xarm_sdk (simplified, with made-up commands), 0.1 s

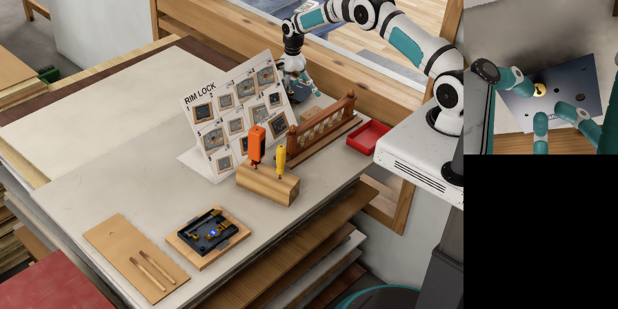R 744 -141 61, 0 0 -100, 44 -90 0, 32, tips 0 -24 132, 113 -37 129, 14 20 132, -14 19 133, -113 -37 129. Base. Camera -427 1341 1303, 54 -54 -64, -71 -71 0
arm.set_servo_cartesian([744.0, -141.2, 61.2, -179.9, 0.2, 26.3])
arm.set_gripper_position(171)
arm.move_thumb(0.0, -23.7, 132.5)
arm.move_index(113.1, -36.7, 128.6)
arm.move_middle(14.1, 19.6, 132.4)
arm.move_ring(-14.1, 19.2, 132.7)
arm.move_little(-113.3, -36.8, 128.7)
base.move(0.0, 0.0, 0.0)

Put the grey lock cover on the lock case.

arm.set_servo_cartesian([741.5, -141.6, 51.2, -179.9, 0.2, 26.3])
arm.set_gripper_position(173)
arm.move_index(113.3, -36.6, 128.5)
arm.move_middle(14.8, 19.5, 132.9)
arm.move_ring(-13.9, 19.5, 132.2)
arm.move_little(-113.6, -36.4, 128.3)
base.move(0.0, 0.1, 0.0)
